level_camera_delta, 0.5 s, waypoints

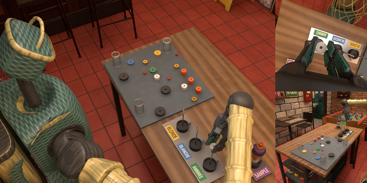R 229 1088 636, -29 95 -14, -45 -1 89, 28. Base. Camera 2124, -6 76 65, 100 7 0

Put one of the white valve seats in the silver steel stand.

R500565500500500500492 B500500500
